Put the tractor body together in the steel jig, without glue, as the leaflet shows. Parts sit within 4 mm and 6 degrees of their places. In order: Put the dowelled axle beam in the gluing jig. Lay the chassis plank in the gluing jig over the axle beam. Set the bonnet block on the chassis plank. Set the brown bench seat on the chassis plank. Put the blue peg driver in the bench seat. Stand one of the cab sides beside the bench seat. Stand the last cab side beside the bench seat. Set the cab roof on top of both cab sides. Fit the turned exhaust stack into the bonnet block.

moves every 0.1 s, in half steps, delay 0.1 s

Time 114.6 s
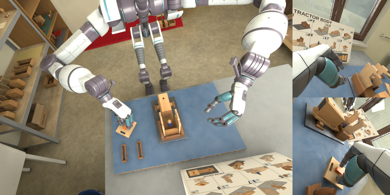C557 R444684325489592463587491451016t521531653i523581655m508554592e331651416 L545658320424564488484500599023t521464653i530420655m506420655e633614455

Rt502505500i501495500
Rt502505500i501494500
Rt502506500i501494500
Rt502506500i500494500
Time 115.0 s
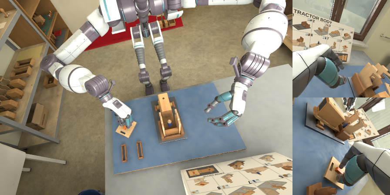C557 R444684325489592463587491451009t519535653i524574655m508554592e331651416 L545658320424564488484500599023t521464653i530420655m506420655e633614455

Rt502506500i500499500
Rt502507500
Rt502507499
Rt503507500
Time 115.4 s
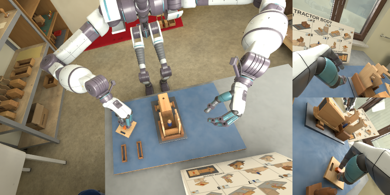C557 R444684325489592463587491451003t519540654i524573656m508554592e331651416 L545658320424564488484500599023t521464653i530420655m506420655e634614455

Rt503503499i500498499
R501492498501504498500t503508498i501490497m500500499
R501464498501508498500t504514495i503483494m500500496
R501434498498510499500t503517495i503482494
R503412500500512500500t502515495i502485495m500500496e509468482
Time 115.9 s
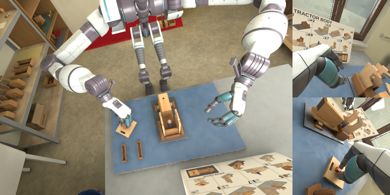C557 R444683325489593464586491450000t520542653i524572655m508554592e332650416 L545658320424564488484500599023t521464653i530420655m506420655e634614455

R507408500500514500500t501509498i501491498m500500496e517466473
R511404498500518500500t502510497i502491497m500500496e522464467
R520408497500520500500i502490497m500500496
R532406494500522500500m500500496
